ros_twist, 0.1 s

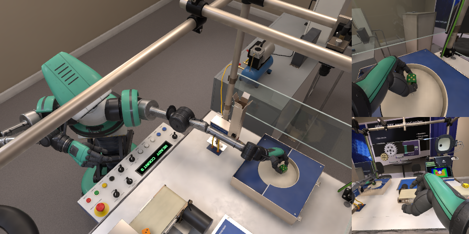R 470 126 1170, -8 81 -58, 82 38 42, 35, tips 15 13 124, 15 81 125, 6 44 74, -10 41 66, -21 39 60. L 496 875 975, 36 45 -82, 60 -78 -17, 15, tips 15 -24 124, 16 -64 125, 7 -44 65, -10 -40 58, -21 -40 53. Camera 1077 347 2070, -65 5 -76, 10 99 -2

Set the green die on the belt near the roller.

right_twist: {linear: {x: 0.000, y: 0.000, z: 0.000}, angular: {x: 0.00, y: 0.00, z: 0.00}}
right_gripper: {position: 0.035}
right_thumb: {thumb_x: 0.000, thumb_y: 0.000, thumb_z: 0.000}
right_index: {index_x: 0.000, index_y: 0.000, index_z: 0.000}
right_middle: {middle_x: 0.000, middle_y: 0.000, middle_z: 0.000}
right_ring: {ring_x: 0.000, ring_y: 0.000, ring_z: 0.000}
right_little: {little_x: 0.000, little_y: 0.000, little_z: 0.000}
left_twist: {linear: {x: 0.004, y: -0.024, z: 0.052}, angular: {x: 0.00, y: 0.00, z: 0.00}}
left_gripper: {position: 0.000}
left_thumb: {thumb_x: 0.000, thumb_y: 0.000, thumb_z: 0.000}
left_index: {index_x: 0.000, index_y: 0.000, index_z: 0.000}
left_middle: {middle_x: 0.000, middle_y: 0.000, middle_z: 0.000}
left_ring: {ring_x: 0.000, ring_y: 0.000, ring_z: 0.000}
left_little: {little_x: -0.004, little_y: -0.009, little_z: -0.009}
